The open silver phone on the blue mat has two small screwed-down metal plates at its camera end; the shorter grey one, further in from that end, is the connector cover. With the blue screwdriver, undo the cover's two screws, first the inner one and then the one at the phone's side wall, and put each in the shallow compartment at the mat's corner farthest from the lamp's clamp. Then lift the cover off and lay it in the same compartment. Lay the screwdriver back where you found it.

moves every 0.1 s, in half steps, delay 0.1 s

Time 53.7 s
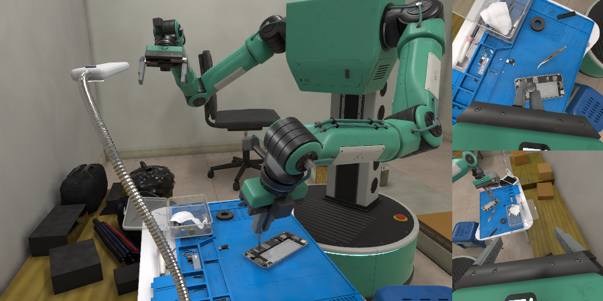C517 R453523505498567426400492495110e469544617 L514590407479589540590501545009e602550436

L502508502502418500500
L502508502502414500500
L502508502502412500500e527556551
L502510504504412500500e516552559
L502510504504414500500e506546558
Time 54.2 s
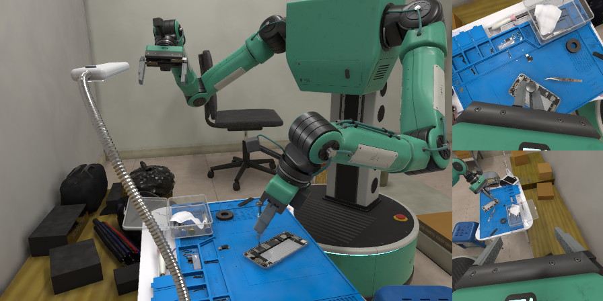C517 R453523505498567426400492495110e469544617 L514590407458589516538501593009e613564445

L502510504502414500500
L502510502502414500500
L500510502504414500500
L500510502504414500500
L500510504502412500500
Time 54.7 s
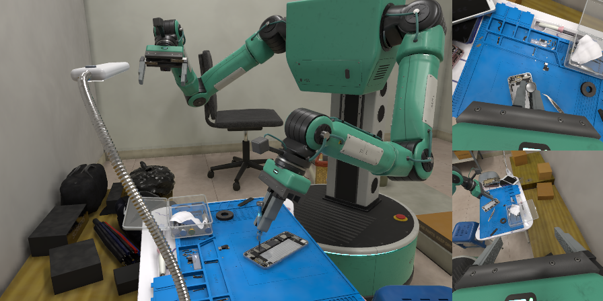C517 R453523505498567426400492495110e469544617 L514590407457589483463500593009e612574460

L502508504502412500500
L502508502504414500500
L502508502504414500500
L502508502502414500500
L502510502502412502500
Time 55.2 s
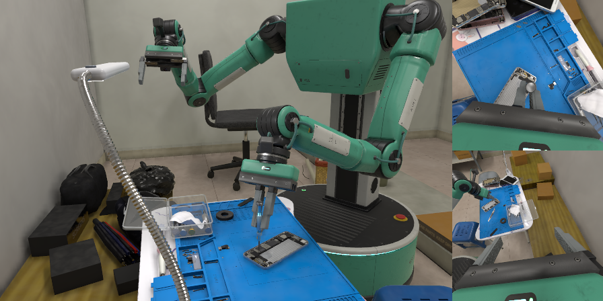C517 R453523505498567426400492495110e469544617 L513590407481589458409500541009e598575473

L502510502504412502500
L502510502504414502500
L502510502504414500500
L502508502502414502500
L502508502502418502500
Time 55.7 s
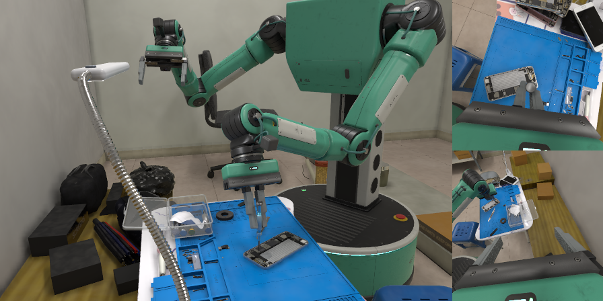C517 R453523505498567426400491495110e469544617 L513590407515589457406500466009e580566479

L502508502502426502500
L502508502502442502500
L502508502502458502500
L504508502502478502500
L504508502502492502500
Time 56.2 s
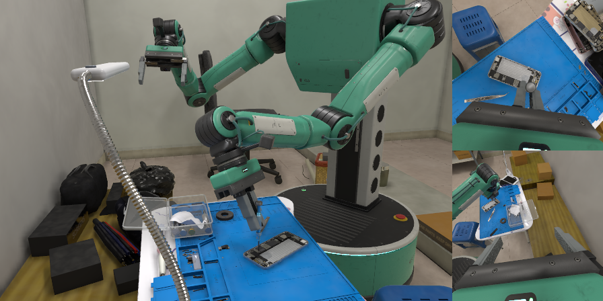C517 R453523505498567426400492495110e469544617 L513590407536589472440499420009e568553476

hold
hold
L502498500
L502490500502504500500
L502486500500524500500
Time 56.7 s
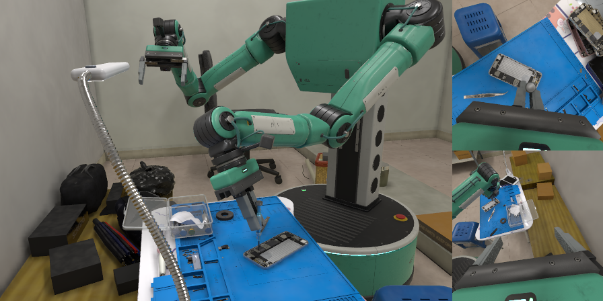C517 R453523505498567426400492495110e469544617 L513590407537589473443499418009e567553476

L504488500500552500500
L504494500500582500500e558562512
L504498500498604500500
L504500500498614500500
L502500500498618498500e593558484
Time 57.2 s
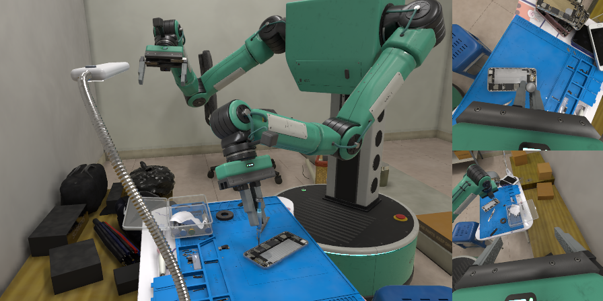C517 R453523505498567426400492495110e469544617 L513588407518589459409499460009e578564478

L502498500498618498500
L502500500500618498500
L502500498500618500500
L502500498500618500500
L504500498500616500500
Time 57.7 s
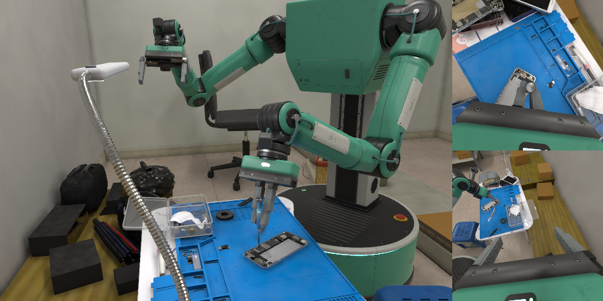C517 R453523505498567426400492495110e469544617 L513588407473589464420500560009e601575471

L502498498500616500500
L502498496500618500500
L502498496500618498500
L504498496500618498500
L502498498500618500500
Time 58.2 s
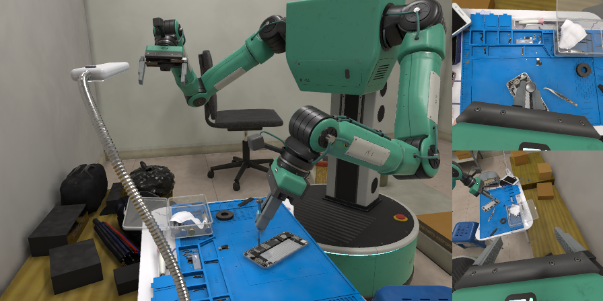C517 R453523505498567426400492495110e469544617 L513589407456589505512501599009e613568451

L502498498500618500500e448422441
L502498498498614500500
L500496498498596500500
L502496498498572500500
L502498500498540500500
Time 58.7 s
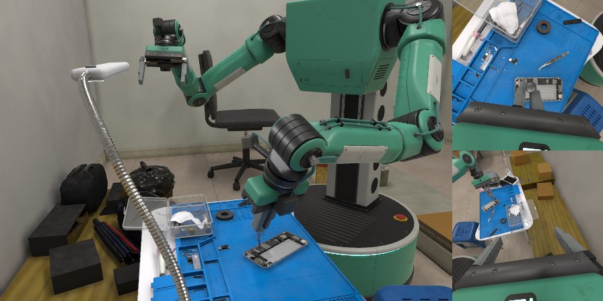C517 R453523505498567426400492495110e469544617 L514589407481589541590500543009e601549436

L502498502498516500500
hold
L502498500
hold
L502502500
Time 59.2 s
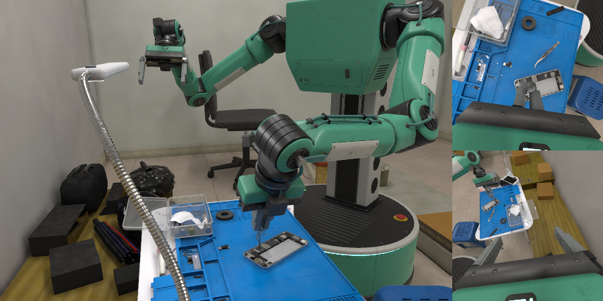C517 R453523505498567426400492495110e469544617 L514589406488590543597500526009e597545435

L500504502
L500504502
L502504502
L502506500
L504508502500498500500
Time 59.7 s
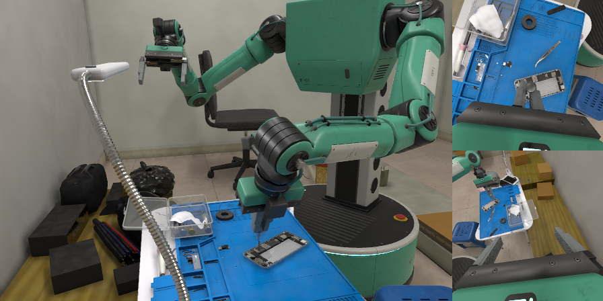C517 R453523505498567426400492495110e469544617 L514590407488590543597500526009e597545435

L504510502500486500500
L504510502500470500500
L504510502502450500500
L502510502502436500500
L502510502502424500500
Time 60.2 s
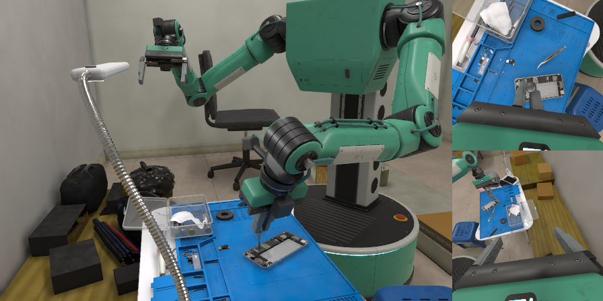C517 R453523505498567426400492495110e469544617 L514590407479589540590501544009e601550436

L502510502502418500500
L502510504502414500500
L502510504502412500500e529556551
L502510504502412500500e518552556
L502510504504414500500e506546558
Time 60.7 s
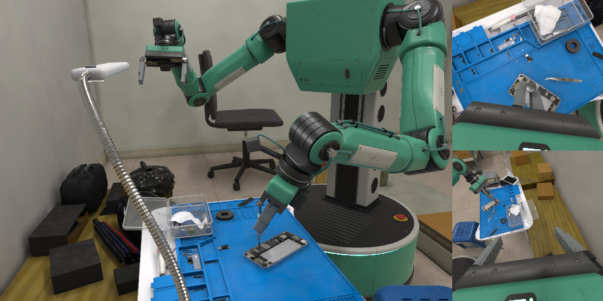C517 R453523505498567426400492495110e469544617 L514590407457589516538501593009e612564446

L502510504504414500500
L502510502504414500500
L500510502504414500500
L500510502504414500500
L500510504502412500500
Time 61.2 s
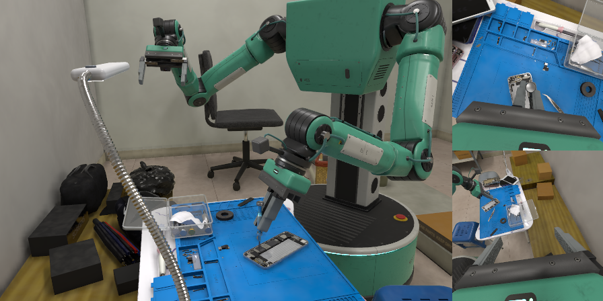C517 R453523505498567426400492495110e469544617 L514590407457589483463500593009e611574460

L502510504502412500500
L502510502504414500500
L502510502504414500500
L502510502504414500500
L502510502504412500500
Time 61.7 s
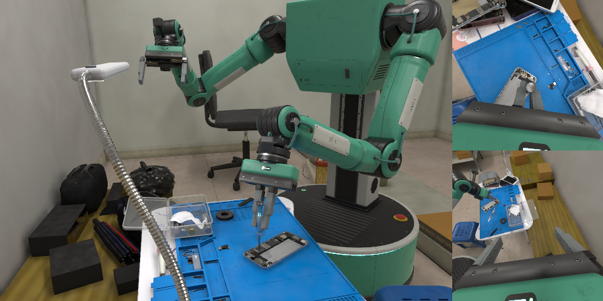C517 R453523505498567426400492495110e469544617 L513590407481589458409500541009e598575473

L502510502504412502500
L502510502504414502500
L502510502502414502500
L502510502502414502500
L502510500504420502500
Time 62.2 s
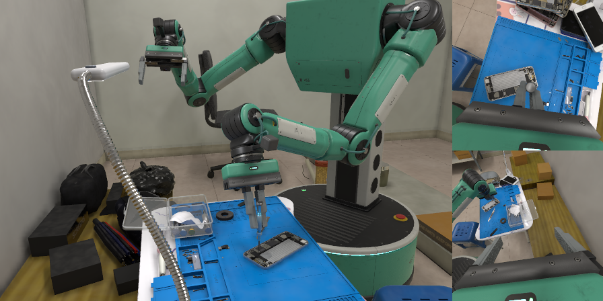C517 R453523505498567426400491495110e469544617 L513590407515589456406499466009e580566479

L502510500504428502500
L502510502502442502500
L502508502500458502500
L504508502502476502500
hold
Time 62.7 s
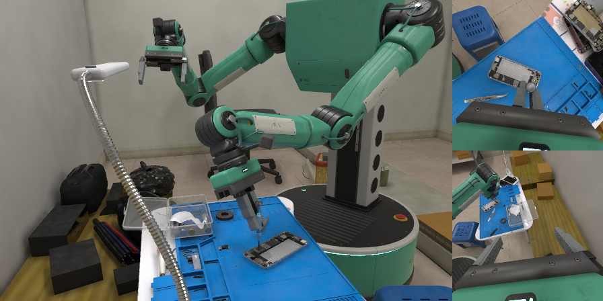C517 R453523505498567426400492495110e469544617 L513590407536589472439499420009e568553476

hold
hold
L502498502
L502490500502504502500
L502486498500526500500
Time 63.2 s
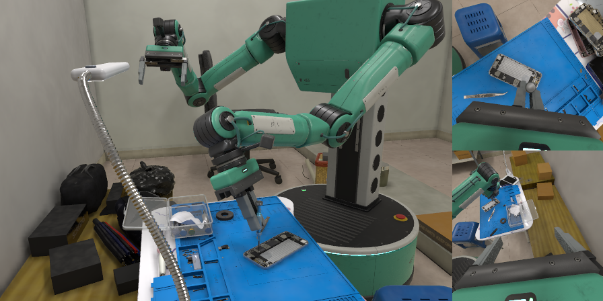C517 R453523505498567426400492495110e469544617 L513589407537589474443500418009e567552476

L504488500498552500500e533540509
L504494502498582500500e558562512
L502498500500604500500
L502500500500614498500
L502500500498618498500
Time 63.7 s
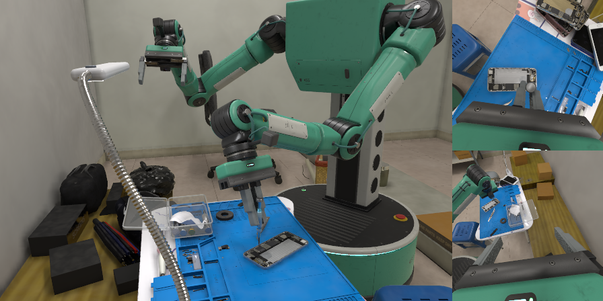C517 R453523505498567426400492495110e469544617 L513588407518589459409499460009e578564478

L504500500498618500500e595550470
L504500500498618500500
L502500498500618498500
L502498498500618498500
L502498498500618500500
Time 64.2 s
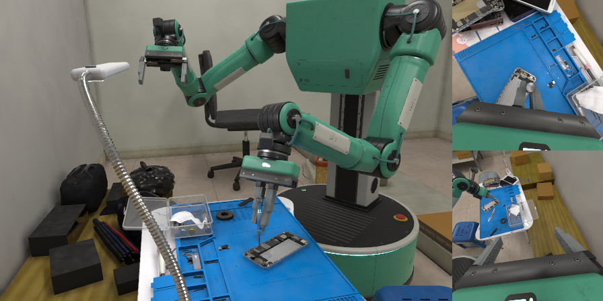C517 R453523505498567426400492495110e469544617 L513588407473589463420501560009e601575471

L502500498500618500500
L502500498500616500500
L502498496500618500500
L502498496500618500500
L502496496500618498500e465430431
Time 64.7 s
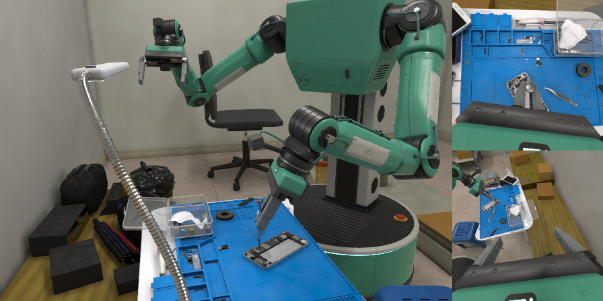C517 R453523505498567426400492495110e469544617 L513589407455589505513501599009e613568451

L502498498500618498500
L502498498500614500500
L502498498498596500500
L502496500498572500500
L502496500498540500500
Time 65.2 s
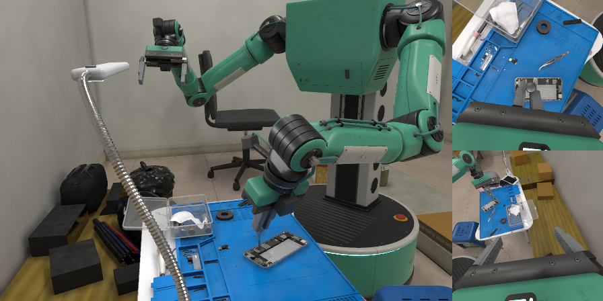C517 R453523505498567426400492495110e469544617 L514589407481589541590500543009e601549436

L502498500
L502500500500502500500
hold
hold
L502500502
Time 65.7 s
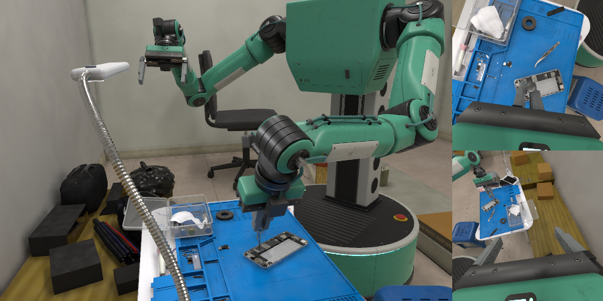C517 R453523505498567426400492495110e469544617 L514589406488589544596500526009e597545435

L502504502
L502504502
L502504500
L502506502
L502508502500498500500
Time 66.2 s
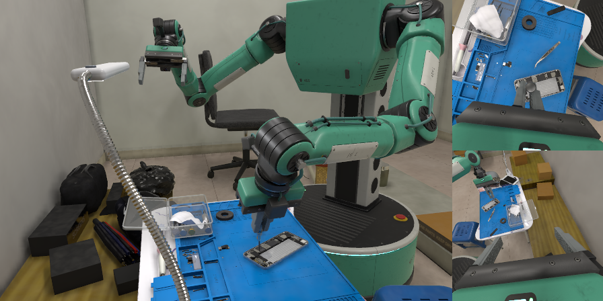C517 R453523505498567426400492495110e469544617 L514590407488589544596500526009e597545435

L502508502500488500500
L504508502500472500500
L504508502500454500500
L504508502500438500500
L502508502500428500500
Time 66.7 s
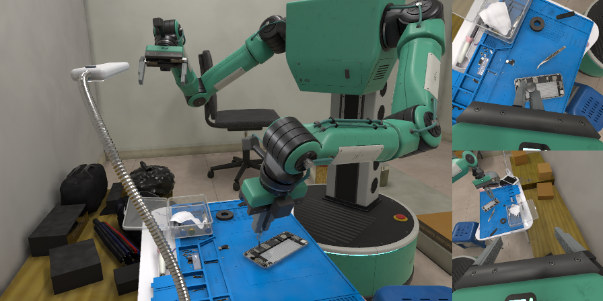C517 R453523505498567426400492495110e469544617 L514590407480589540590500543009e601550436

L502508502502422500500
L502508502502418500500
L502508502502418500500
L502508504502418500500e520550552
L502508504504418500500e508546557
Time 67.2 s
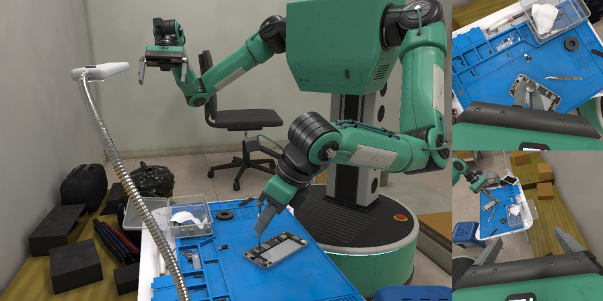C517 R453523505498567426400492495110e469544617 L514590407459589518542501591009e612564445

L502508504504418500500
L502508502502418500500
L500508502502418500500
L500508502502420500500
L500508502502424500500
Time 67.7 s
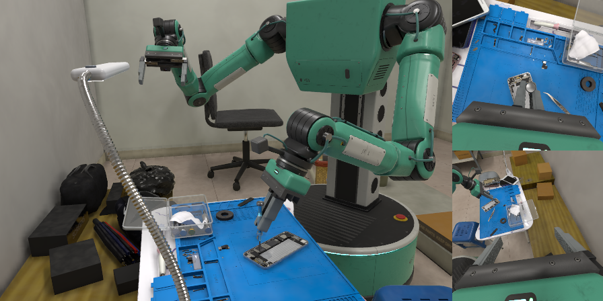C517 R453523505498567426400492495110e469544617 L514590407456589486471501596009e612573458

L502508504502430500500
L502508504502444500500
L502508502502460500500
L502508500502478500500
hold
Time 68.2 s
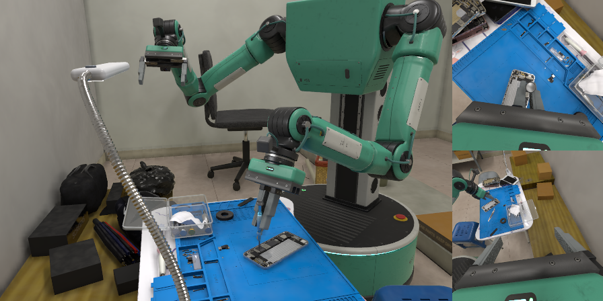C517 R453523505498567426400492495110e469544617 L513590407469589465426501567009e605576469

L502508500502498500500
hold
hold
L500500500
L500492498
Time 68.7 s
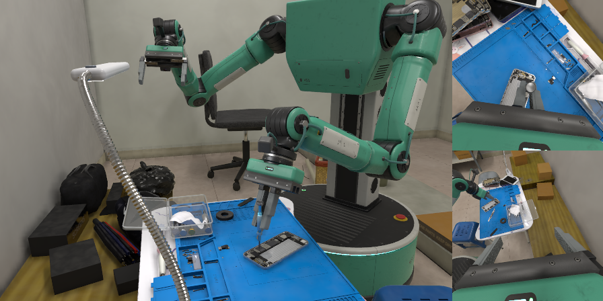C517 R453523505498567426400492495110e469544617 L513590407470589465423500564009e604576469

L500494498
L500498500
L502506502
L502510502
hold
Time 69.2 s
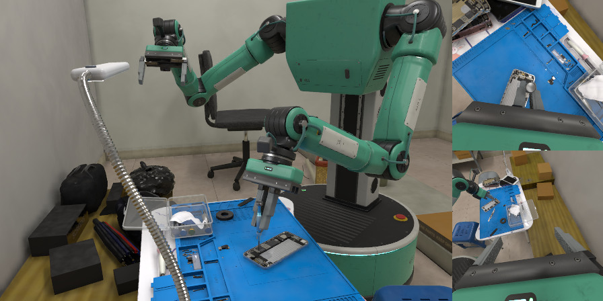C517 R453523505498567426400492495110e469544617 L513590407471589465423500564009e603576469

hold
L502508500
hold
L502508500502498500500
L502508502502486500500
L502508502502470500500
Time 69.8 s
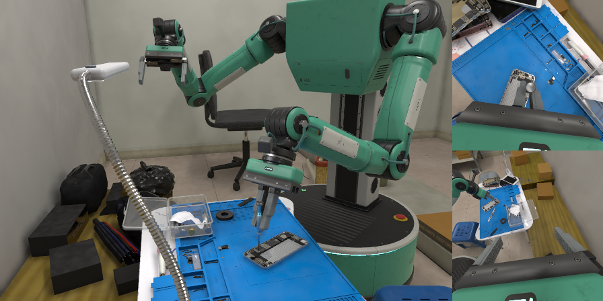C517 R453523505498567426400492495110e469544617 L513590407471589464422500563009e604576469

L502508502502452500500
L502508502504438500500
L502508502504426500500
L502508502504418500500
L502508502502416500500
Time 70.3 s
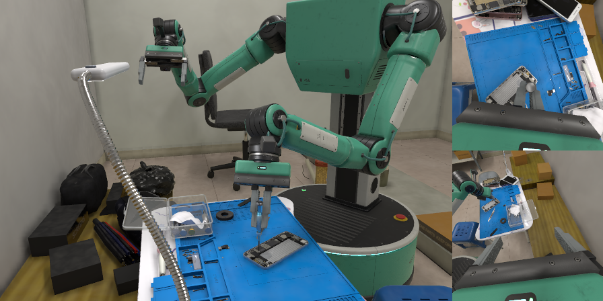C517 R453523505498567426400492495110e469544617 L513590407492589455401500517009e594574476

L502508502502416502500
L504508500502414502500
L504506500504416502500
L502506500504420502500
L502506500502428502500
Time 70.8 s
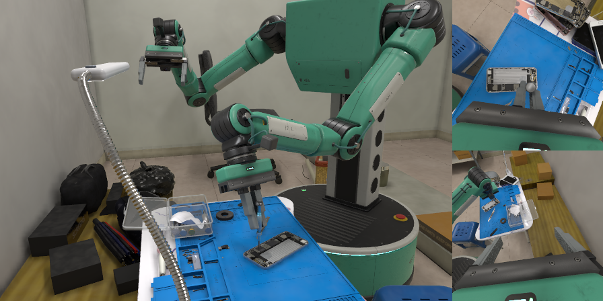C517 R453523505498567426400492495110e469544617 L513590407522589460412500452009e576563479

L502506502500442502500
L504506502500458502500
L502506502500478500500
L502506502502492500500
hold
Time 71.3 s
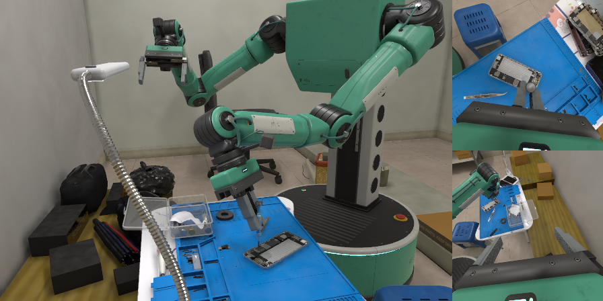C517 R453523505498567426400492495110e469544617 L513589407537589473442499418009e567553476

hold
L504498500
L504490500502504502500
L504486498500524502500
L504488500498552500500
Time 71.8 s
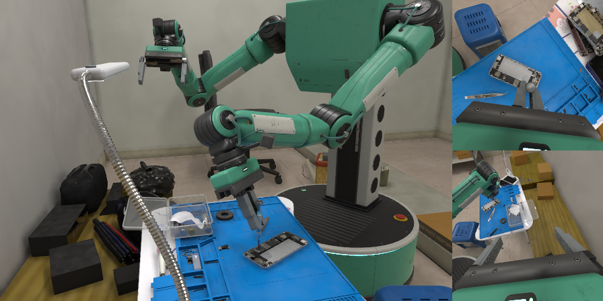C517 R453524505498567426400492495110e469544617 L513589407536589473440500420009e567553476

L504494500498582498500e558562512
L502498500500604498500
L502500500500616500500
L502500502500618500500e593560486
L502500500498618498500
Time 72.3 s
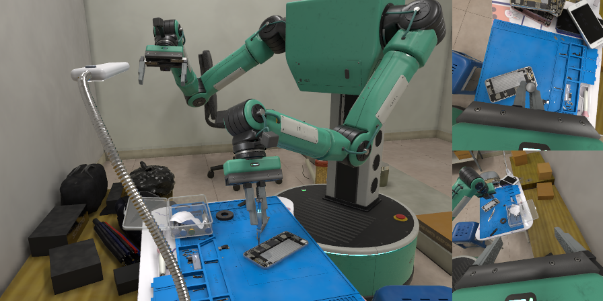C517 R453523505498567426400492495110e469544617 L513588407504589455400499490009e582568479

L502500500498618498500
L502500498500616500500
L504498498500616500500
L504498498500618500500
L502500498500618500500
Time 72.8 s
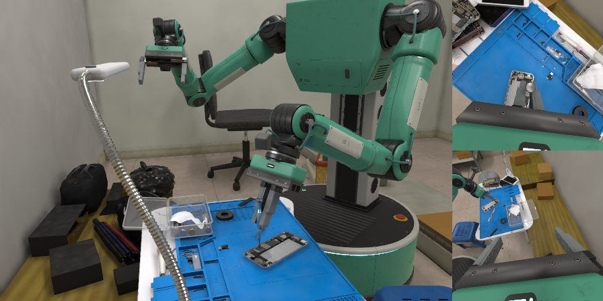C517 R453523505498567426400492495110e469544617 L513588407466589470434500575009e604575468

L502498496500618500500
L502498496500618500500
L502498496500618500500
L502498498500618498500
L502498498498616498500
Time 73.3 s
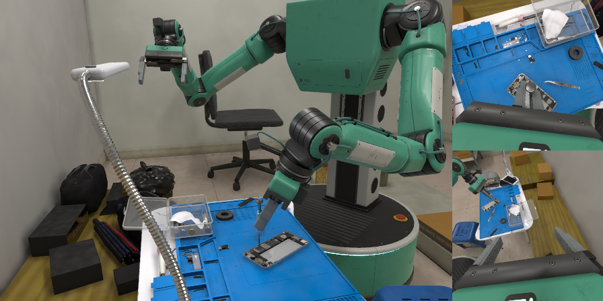C517 R453523505498567426400492495110e469544617 L514589407459589519543500590009e612565447

L502498498498614500500
L502498498500596500500
L502496500500574500500
L502498500498542500500
hold
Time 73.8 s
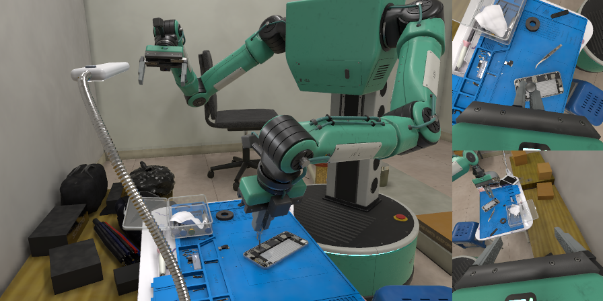C517 R453523505498567426400492495110e469544617 L514589407488589544596500528009e598546435

hold
hold
L500500502
L500504502
L500504502
L502504500
